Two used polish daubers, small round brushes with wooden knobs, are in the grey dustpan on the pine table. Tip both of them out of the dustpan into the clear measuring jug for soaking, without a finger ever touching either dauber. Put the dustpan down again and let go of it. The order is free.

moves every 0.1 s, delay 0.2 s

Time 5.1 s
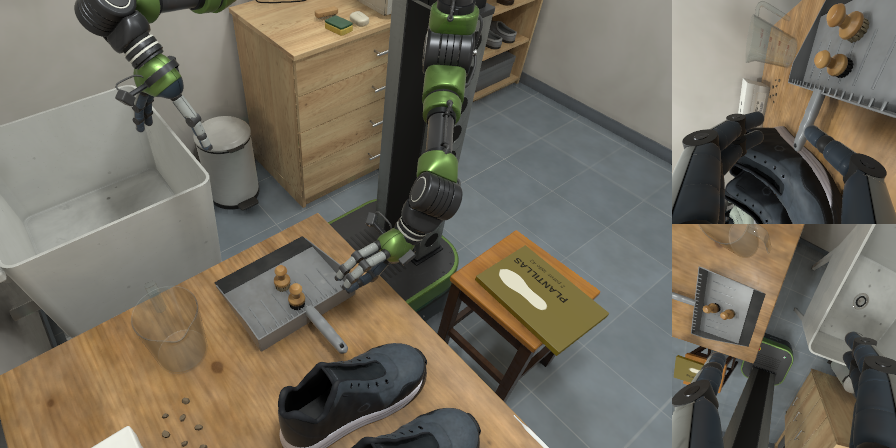C547 R425641442500600500411500546126t500425646i512574647m488574647e458595522 L508697394422540453525590536044t500531645i512470646m488470646e562629494

R501505502e499505500 L500505502e500506499
R501513502e499513500 L500513502e500514499
R500521502e499521499 L500521501e500522499
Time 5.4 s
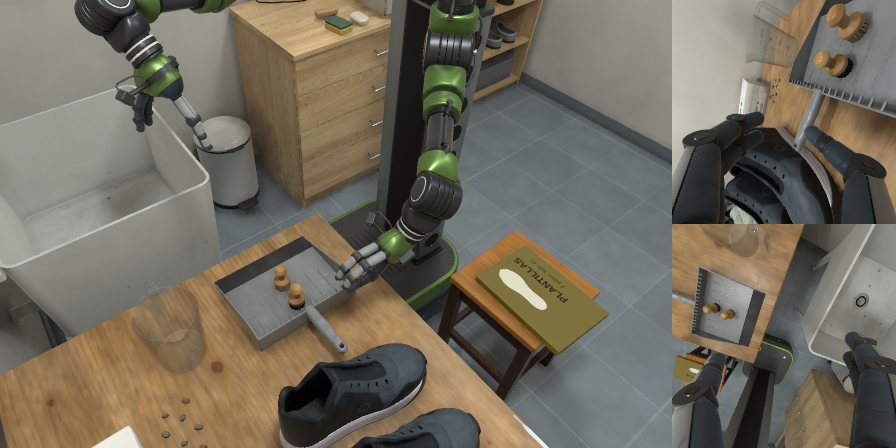C547 R425641442500600500411500546126t500425646i512574647m488574647e458595522 L508697394422540453525590536044t500531645i512470646m488470646e562629494

R500524502e499524499 L500523501e500526499
R500520501e499520499 L500520501e500522499
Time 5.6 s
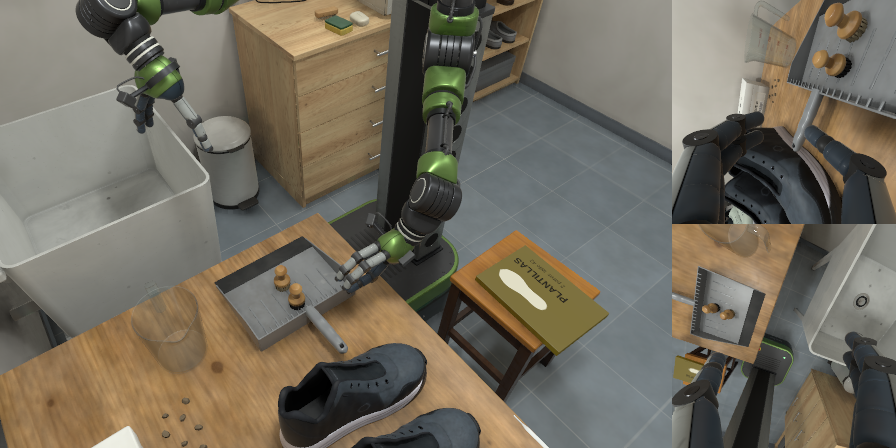C547 R426643442500600500411500546126t500425646i512574647m488574647e458597522 L508698394422540453525590536044t500531645i512470646m488470646e562630494

hold
hold
